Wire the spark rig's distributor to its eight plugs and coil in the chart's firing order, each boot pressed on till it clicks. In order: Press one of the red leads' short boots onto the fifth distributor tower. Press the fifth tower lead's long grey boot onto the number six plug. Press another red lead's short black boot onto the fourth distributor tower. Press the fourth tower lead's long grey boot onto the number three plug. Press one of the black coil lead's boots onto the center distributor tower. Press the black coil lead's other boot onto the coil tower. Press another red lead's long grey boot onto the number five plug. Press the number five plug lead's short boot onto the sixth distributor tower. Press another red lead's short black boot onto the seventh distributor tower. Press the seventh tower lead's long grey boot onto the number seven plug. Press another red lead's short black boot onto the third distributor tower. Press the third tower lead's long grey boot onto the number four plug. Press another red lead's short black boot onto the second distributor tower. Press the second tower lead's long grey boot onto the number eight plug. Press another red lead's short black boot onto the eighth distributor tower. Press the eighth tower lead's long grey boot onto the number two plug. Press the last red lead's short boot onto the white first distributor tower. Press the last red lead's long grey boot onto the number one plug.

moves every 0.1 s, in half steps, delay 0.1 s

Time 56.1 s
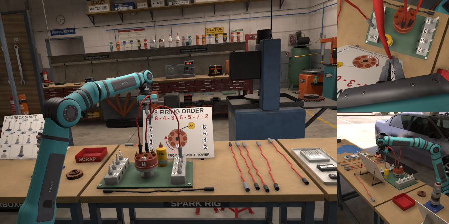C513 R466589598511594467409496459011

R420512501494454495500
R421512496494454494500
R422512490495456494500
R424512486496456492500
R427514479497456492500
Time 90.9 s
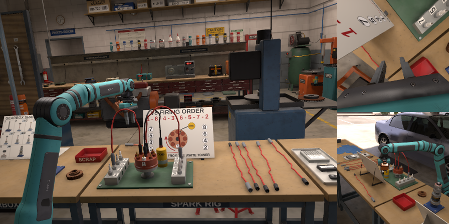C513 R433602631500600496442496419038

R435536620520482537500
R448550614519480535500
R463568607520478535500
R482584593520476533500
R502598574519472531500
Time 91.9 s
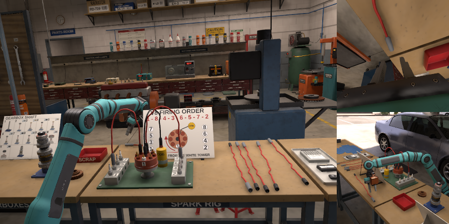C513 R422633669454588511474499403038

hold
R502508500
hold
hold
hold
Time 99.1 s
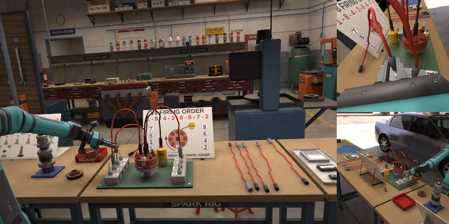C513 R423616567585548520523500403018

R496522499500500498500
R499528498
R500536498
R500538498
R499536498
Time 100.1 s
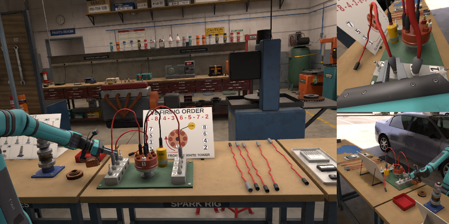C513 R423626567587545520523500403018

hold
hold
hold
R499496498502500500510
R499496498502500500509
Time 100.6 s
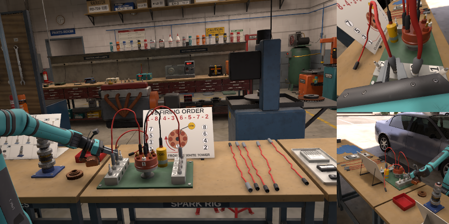C513 R423626567586547520523500403018

hold
hold
R494494499
R484488496
R469480491
R458474488
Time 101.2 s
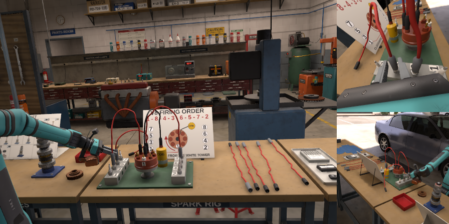C513 R422625567586547520523500403027

R449470490500502502500
R447468500498504508500
R461474518496510518500
R485484540494516527500
R508498559495522536511
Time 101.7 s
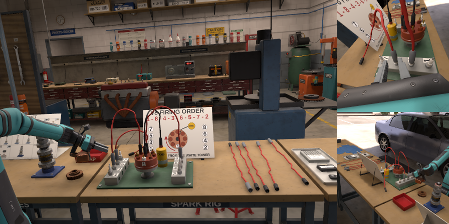C513 R411619566584551518520500402027

R520508569495524540500
R525514570496524540500
R525516571498524540500
R526516572500522540500
R526516571501522540500
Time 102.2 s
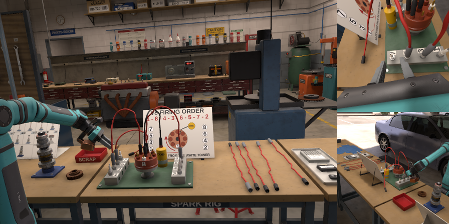C513 R415621581567574502502500400038

R529516570503522540500
R529518571506524538500
R532518572507524538500
R531520575507524539500
R532522574508522539500
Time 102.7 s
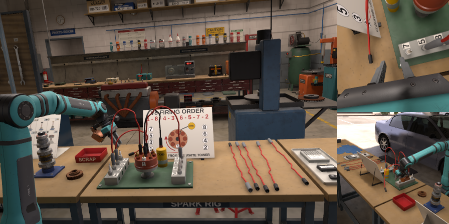C513 R421625598540591494484500401038

R531522573510522539500
R530516571513522538500
R530510569515522537500
R526512563513522534500
R523520553513518529500
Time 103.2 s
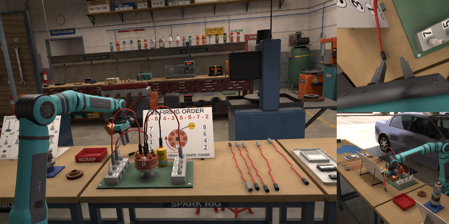C513 R428630615509599497466500406038

R516532539509514522500
R510540522506508515500
R503534512
R500520504
hold
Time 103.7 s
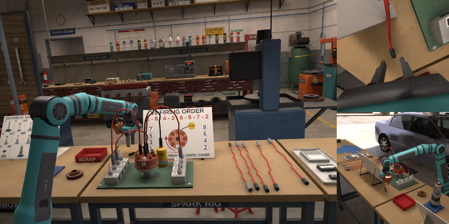C513 R432637624493600503457499410038

R499498498502500499500
hold
hold
R498520496
R497540495500498500500
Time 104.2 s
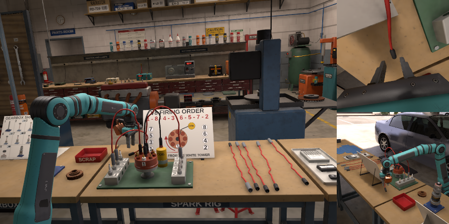C513 R432638624493600503457500410038

R497552495
R498548496500498500500
R499540498
R499532498
R499518498
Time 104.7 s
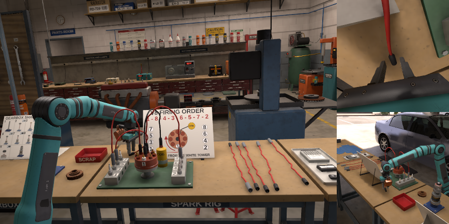C513 R432648623493600503458500409038

hold
hold
R499498498500500500462
hold
hold
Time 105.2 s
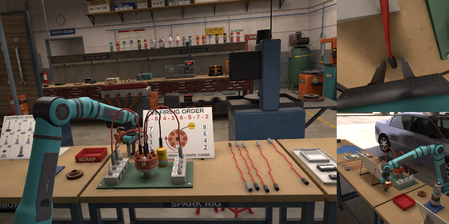C513 R432651623493600503458500409037

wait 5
R497496499
hold
hold
hold
R499476498500502500500
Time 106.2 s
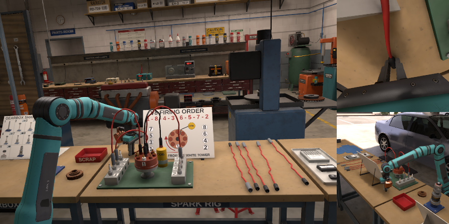C513 R432651623493600503458500409015

R499454494500506500500
R499428487499514498500
R500416482499526498500
R500412478496536497500
R503416473495542498500
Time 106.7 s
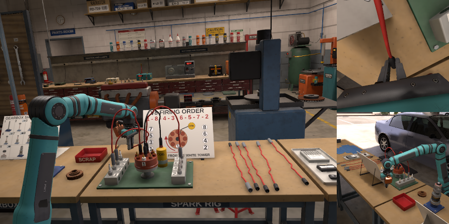C513 R432638621494600503448500415015

R505422471494544499500
R507428470496546498500
R512430471496546498500
R515430470496546499500
R522432471494544500500
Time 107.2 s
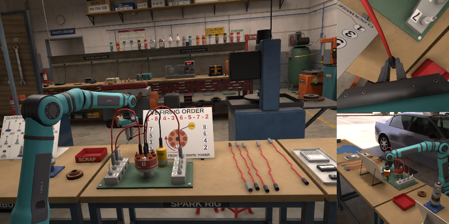C513 R433621615496600501422498438015

R526432472493544500500
R531430473493546500500
R536426471495546502500
R540424469495546502500
R543424469495546502500
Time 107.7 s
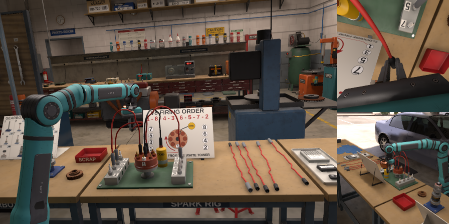C513 R440606609495600499405495470015

R546422467495546503500
R545422466495544503500
R545420465496544503500
R544418464496546504500
R541418459496546504500
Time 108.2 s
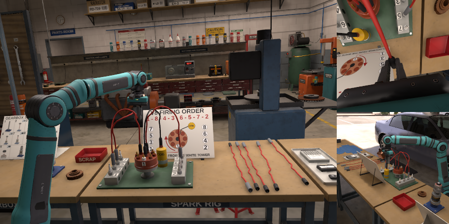C513 R451588602492600497401492506015

R538418456498546504500
R535418453499544504500
R534420453499544504500
R530422450497546505500
R528426448498546505500
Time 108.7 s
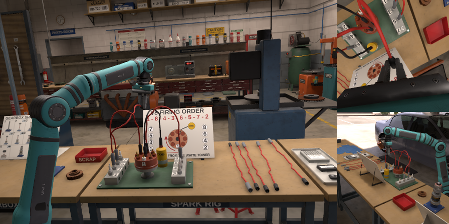C513 R460570592487599500409488541015

R524430446498546505500
R521436441500546504500
R516440440501544504500
R512446436500544503500
R510454435498544504500
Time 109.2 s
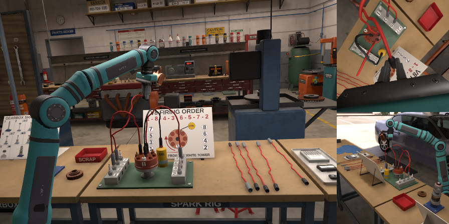C513 R466556579484599506430485570015

R507462433499546504500
R508468432499546507500
R504474430500546507500
R505484431498544508500
R504492431496544509500
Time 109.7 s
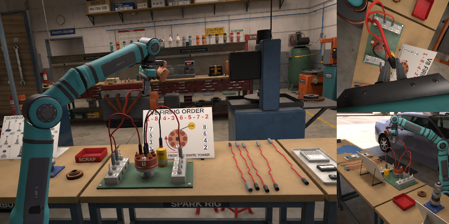C513 R468548564483598511461482590015

R505502433496544511500
R507510435496544513500
R510520439496542516500
R511526443495540518500
R514536447496540520500
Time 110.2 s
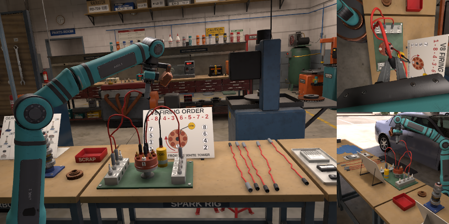C513 R471551549477596516496483598015

R514542452498540522500
R517550457499540524500
R519556463499538526500
R524562469501536526500
R526566474503536526500
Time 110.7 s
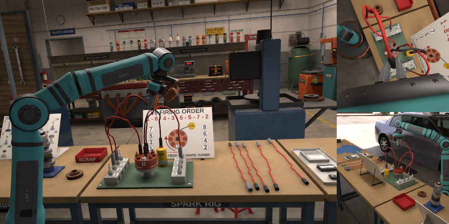C513 R475562540465591524529487595015

R527570480507536525500
R525572487509536527500
R522572496511536526500
R517572502510536526500
R509568511514536525500
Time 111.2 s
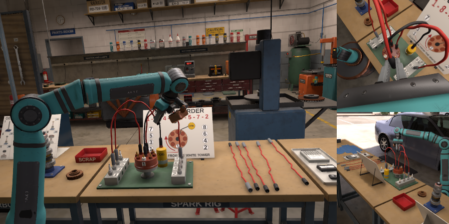C513 R481579537456580540557491582015

R502566516515536524500
R492560525517536523500
R484558529516536523500
R476554535518536519500
R471552538519538518500
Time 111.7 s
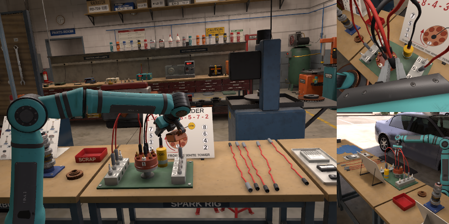C513 R481594542456565561579496561015

R466548542520536517500
R465548544518534516500
R464544539515528513500
R469542536513524509500
R474536528509516504500
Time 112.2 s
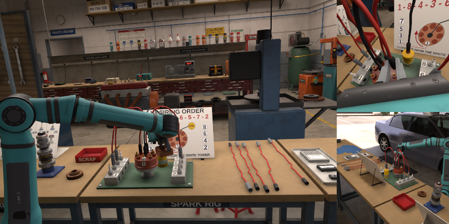C513 R474606551466550580592500539015

R483530521506510502500
R489518511
R494508504
R496500501
hold
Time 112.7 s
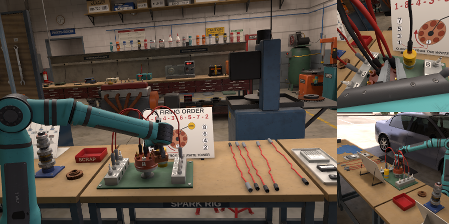C513 R471611555471547583594500533015

hold
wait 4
R496504501502502501500
R496512501504502501500
R498520499
R498524499
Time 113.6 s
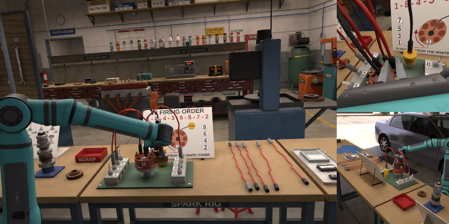C513 R471612555471546584595500533015

R498528499
R496526499
R496522499
hold
R496504501
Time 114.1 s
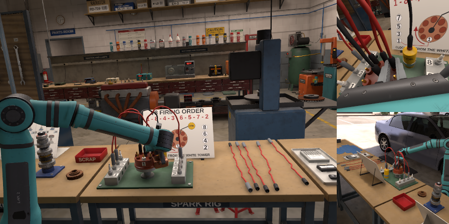C513 R471617555471544585595500532015

R496496501
R496494501
hold
hold
R496494499500498500510
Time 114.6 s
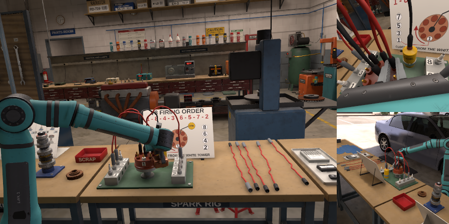C513 R471617555471546584595500532015

hold
hold
hold
R499496497
R501492490
R505486479
